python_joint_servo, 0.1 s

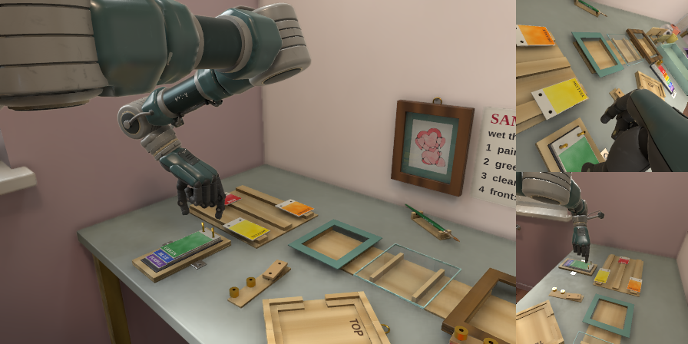R joints 85 50 -111 99 -103 102 -9, 455 -295 87, 0 2 -100, -48 -88 -1, 39, tips 15 10 125, 15 83 126, 6 44 74, -10 41 66, -21 39 59. Torso joints 742. Base. Camera -308 -279 449, 92 -17 -35, -19 -98 -4
arm.servo_j([1.486, 0.869, -1.936, 1.732, -1.801, 1.784, -0.163])
arm.gripper.move(0.039)
arm.move_thumb(0.015, 0.010, 0.125)
arm.move_index(0.015, 0.083, 0.126)
arm.move_middle(0.006, 0.044, 0.074)
arm.move_ring(-0.010, 0.041, 0.066)
arm.move_little(-0.021, 0.039, 0.059)
torso.move(0.742)
base.move(0.000, 0.000, 0.000)

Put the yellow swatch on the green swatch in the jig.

arm.servo_j([1.515, 0.926, -1.972, 1.782, -1.918, 1.737, -0.334])
arm.move_thumb(0.015, 0.009, 0.125)
